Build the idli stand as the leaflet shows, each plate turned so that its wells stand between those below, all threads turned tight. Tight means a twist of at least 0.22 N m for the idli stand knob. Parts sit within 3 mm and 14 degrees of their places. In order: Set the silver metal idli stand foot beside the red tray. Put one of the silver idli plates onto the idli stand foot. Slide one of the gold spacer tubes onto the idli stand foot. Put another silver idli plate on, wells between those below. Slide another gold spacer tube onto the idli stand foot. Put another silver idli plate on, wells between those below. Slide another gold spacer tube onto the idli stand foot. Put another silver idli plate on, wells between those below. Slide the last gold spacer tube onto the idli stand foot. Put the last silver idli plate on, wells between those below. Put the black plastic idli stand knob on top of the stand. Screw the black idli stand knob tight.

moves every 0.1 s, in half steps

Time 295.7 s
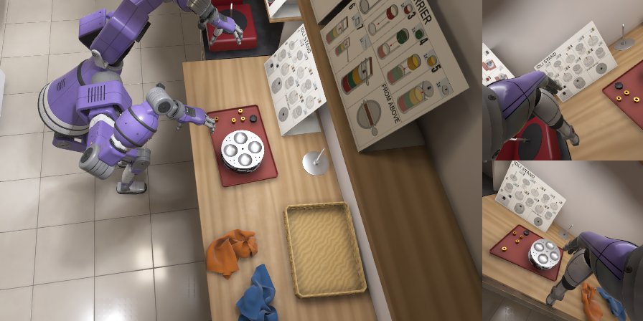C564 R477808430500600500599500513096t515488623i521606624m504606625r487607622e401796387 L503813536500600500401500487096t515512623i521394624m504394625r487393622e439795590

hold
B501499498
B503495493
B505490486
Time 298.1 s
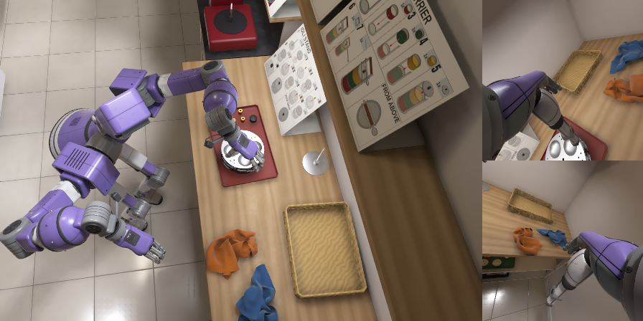C564 R443808322500600501592500460096t515488623i521606624m504606625r487607622e356796324 L521813399500600500408500540096t515512623i521394624m504394625r487393622e494795478

hold
hold
hold
hold
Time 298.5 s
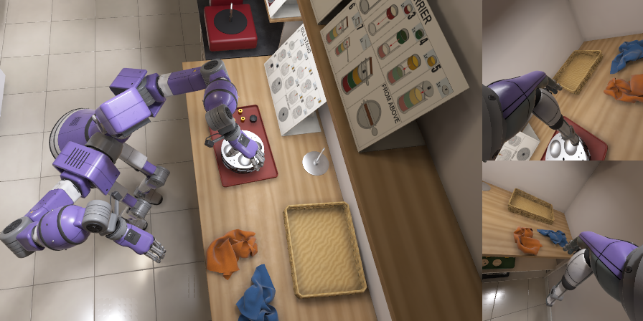C564 R443808322500600500592500460096t515488623i521606624m504606625r487607622e356796324 L521813399500600500408500540096t515512623i521394624m504394625r487393622e494795479

hold
L502500501m500501500r500501500
L510506506496494502500t500494501i500506501m500506500r500506500
L524512515490488502500t500489501i500511501m500512500r500512500
L539518522486480504500t500488501i500512501m500512500r500512500
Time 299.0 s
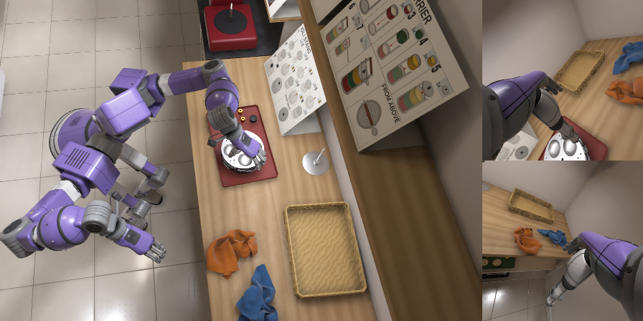C564 R443808322500600500592500460096t515488623i521606624m504606625r487607622e356796324 L523814401499600497407500536091t515506624i521401625m504400625r488400622e495796480

L549524529482474506500t500487500i500512500m500512500r500512500
L554526532481472504500t500488500i500511500m500512500r500512500
L554526532479470503500t500488500i500511500m500512500r500512500
L555528534479470503500t500487500i500511500m500512500r500512500
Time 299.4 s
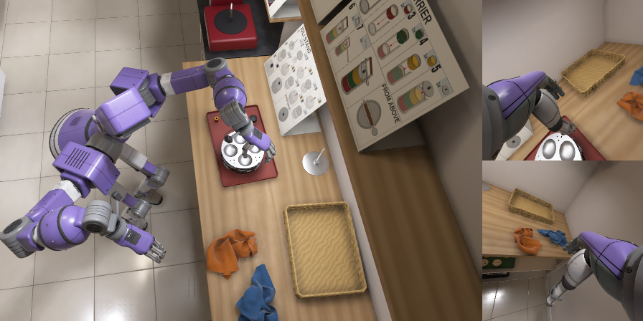C564 R443808322500600500592500460096t515488623i521606624m504606625r487607622e356796324 L535819407497598482401500515060t515491624i521416626m504416625r488415622e496802487

L554528532480470502500t500489500i500511500m500512500r500512500
L553528534479470500500t500491500i500506500m500505500r500505500e500520534
L553528534479470498500t500498500i500506500m500505500r500505500
L553528534479470498500t500498500m500503500r500503500
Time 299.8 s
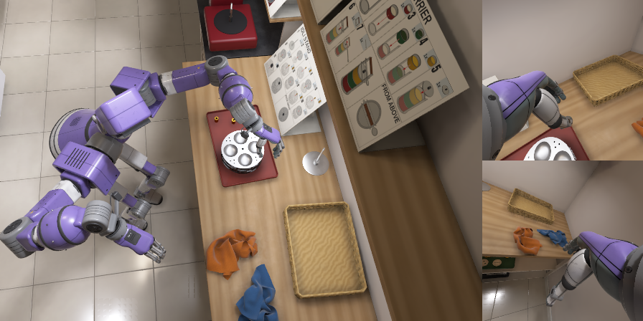C564 R443808322500600500592500460096t515488623i521606624m504606625r487607622e356796324 L547825413503594466400500492039t515480624i521426626m504425625r488425622e497808495

L552528531480472496500t500501500i500502500m500501500
L552528531480472496500t500499500i500501500m500501500
L549528531480470496500i500501500
L549528531480470493500
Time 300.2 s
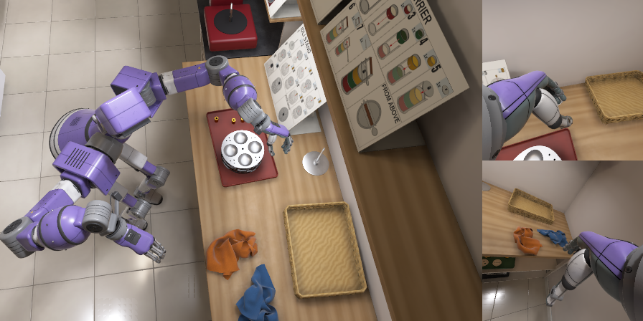C564 R443808322500600500592500460096t515488623i521606624m504606625r487607622e356796324 L558831420514588454404500471036t515480624i521429626m504428625r488428622e497814500

L552530531481470492500t500498500m500501500
L552530531482470490500
L551528530482470490500
L549528529482470487500e499520507
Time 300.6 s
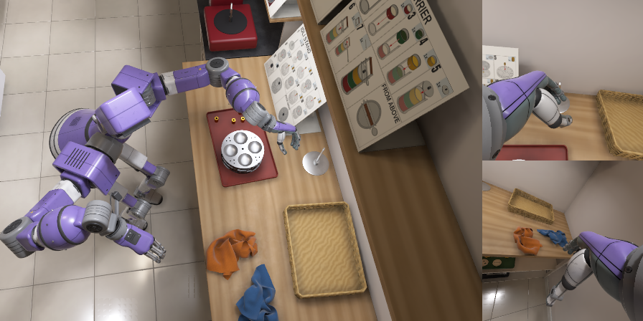C564 R443808322500600500592500460096t515488623i521606624m504606625r487607622e356796324 L570837426530579447413500450034t515478625i521429626m504429625r488428622e497820502

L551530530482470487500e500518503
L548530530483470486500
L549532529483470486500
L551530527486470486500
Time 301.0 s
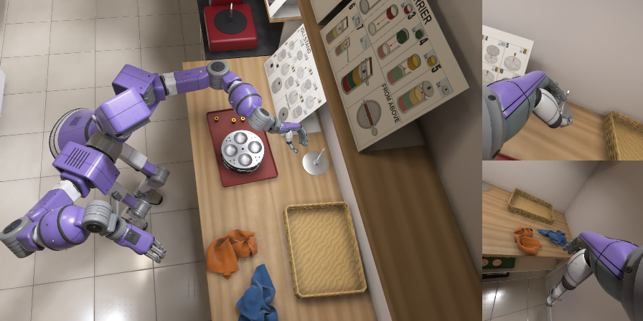C564 R443808322500600500592500460096t515488623i521606624m504606625r487607622e356796324 L582843433550568446427500432034t515478625i521429626m504429625r488428622e497825502

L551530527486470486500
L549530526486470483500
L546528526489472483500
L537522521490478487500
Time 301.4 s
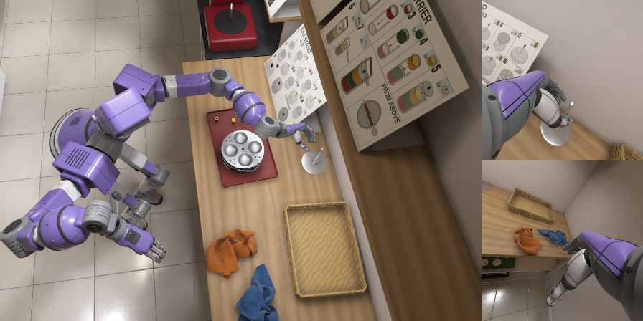C564 R443808322500600500592500460096t515488623i521606624m504606625r487607622e356796324 L594849439568556453443500418034t515478625i521429626m504429625r488428622e498831497

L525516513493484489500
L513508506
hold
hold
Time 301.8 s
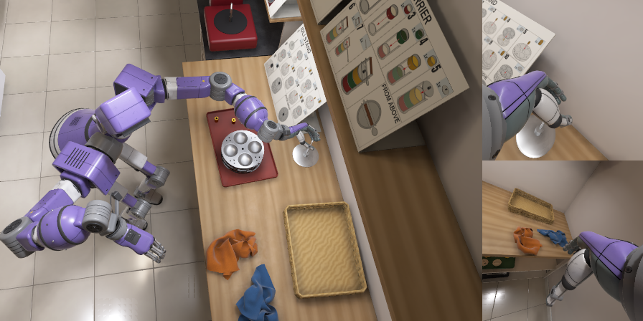C564 R443808322500600500592500460096t515488623i521606624m504606625r487607622e356795324 L598851441574551456449500414034t515478625i521429626m504429625r488428622e498833494

hold
hold
hold
hold
L495486503e502488504
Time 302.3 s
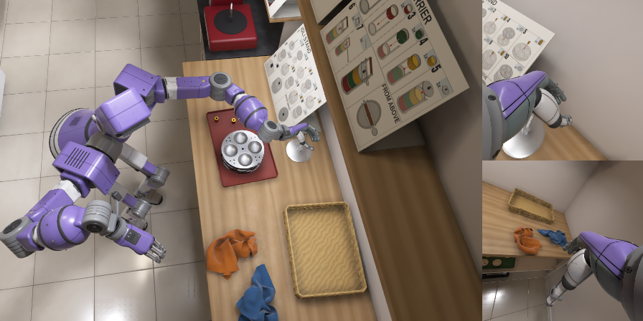C564 R443808322500600500592500460096t515488623i521606624m504606625r487607622e356795324 L597851441574551456449500414034t515478625i521429626m504429625r488428622e498833494

L487472512500498500500e497480519
L469476531
L450490547
L442506556499500502500
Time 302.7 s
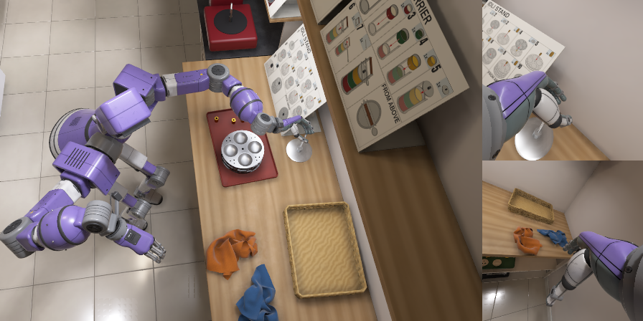C564 R443808322500600500592500460096t515488623i521606624m504606625r487607622e356796324 L589847448575551457450500413034t515478625i521429626m504429625r488428622e496831504

L444520554
L457522542e475504555
L471518528e482498537
L484510516
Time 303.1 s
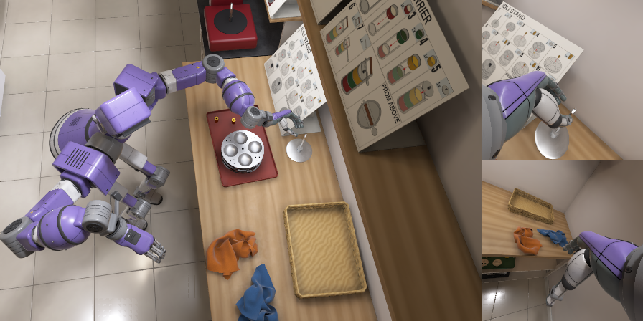C564 R443808322500600500592500460096t515488623i521606624m504606625r487607622e356796324 L581851456574551457450500413034t515478625i521429626m504429625r488428622e491832516

hold
hold
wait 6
L500500500501500498500
hold
